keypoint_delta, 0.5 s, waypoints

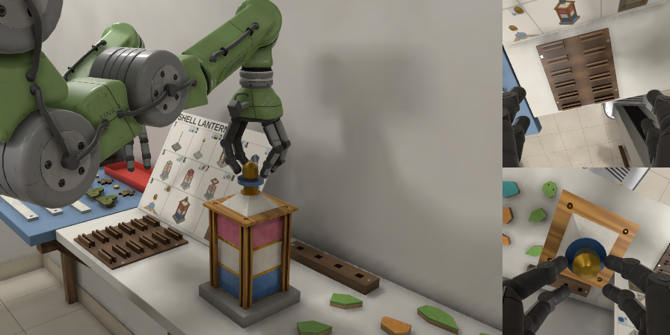R 10 288 915, 0 100 0, -90 0 43, 38, tips 19 -27 147, 18 27 147, -18 26 147, -18 -27 147. L -276 338 1139, 0 100 0, 46 0 -89, 126, tips 18 74 147, 18 -74 147, -18 -74 147, -18 74 147. Base. Camera 561, 0 30 95, 100 -1 0

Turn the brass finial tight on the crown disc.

R481499500495500558505500441t500499500i500500500m500500500r500500500 L500500500 B500500500
